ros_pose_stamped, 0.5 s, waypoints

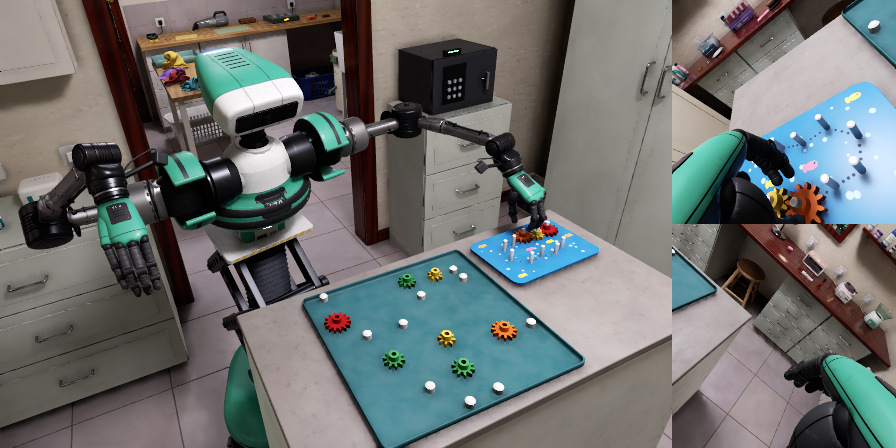R 359 -381 1148, 0 -1 -100, 100 -8 0, 96, tips 15 -12 123, 21 106 124, 4 106 125, -13 107 122, -28 104 102. L 510 549 940, 1 1 -100, -100 -4 -1, 36, tips 14 -22 124, 24 -72 125, 6 -73 125, -10 -40 66, -21 -39 59. Base. Camera 1177 -467 1665, -72 45 -52, 57 82 -7
right_pose: {position: {x: 0.3591, y: -0.3805, z: 1.1482}, orientation: {x: 0.736, y: 0.677, z: -0.003, w: 0.001}}
right_gripper: {position: 0.0960}
right_thumb: {thumb_x: 0.0149, thumb_y: -0.0120, thumb_z: 0.1231}
right_index: {index_x: 0.0211, index_y: 0.1057, index_z: 0.1242}
right_middle: {middle_x: 0.0039, middle_y: 0.1063, middle_z: 0.1253}
right_ring: {ring_x: -0.0125, ring_y: 0.1067, ring_z: 0.1216}
right_little: {little_x: -0.0281, little_y: 0.1044, little_z: 0.1022}
left_pose: {position: {x: 0.5105, y: 0.5486, z: 0.9400}, orientation: {x: -0.723, y: 0.691, z: 0.001, w: 0.009}}
left_gripper: {position: 0.0358}
left_thumb: {thumb_x: 0.0144, thumb_y: -0.0216, thumb_z: 0.1244}
left_index: {index_x: 0.0240, index_y: -0.0721, index_z: 0.1252}
left_middle: {middle_x: 0.0064, middle_y: -0.0727, middle_z: 0.1250}
left_ring: {ring_x: -0.0102, ring_y: -0.0403, ring_z: 0.0657}
left_little: {little_x: -0.0211, little_y: -0.0390, little_z: 0.0591}
base: {forward: 0.0000, left: 0.0000, turn_left: 0.000}

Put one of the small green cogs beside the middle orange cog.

right_pose: {position: {x: 0.3592, y: -0.3807, z: 1.1481}, orientation: {x: 0.736, y: 0.677, z: -0.003, w: 0.001}}
left_pose: {position: {x: 0.5137, y: 0.4350, z: 0.9688}, orientation: {x: -0.639, y: 0.769, z: 0.000, w: 0.004}}
left_thumb: {thumb_x: 0.0146, thumb_y: -0.0211, thumb_z: 0.1236}
left_index: {index_x: 0.0240, index_y: -0.0722, index_z: 0.1252}
left_middle: {middle_x: 0.0063, middle_y: -0.0728, middle_z: 0.1249}
left_ring: {ring_x: -0.0103, ring_y: -0.0404, ring_z: 0.0650}
left_little: {little_x: -0.0214, little_y: -0.0384, little_z: 0.0588}
base: {forward: 0.0000, left: -0.0001, turn_left: 0.000}
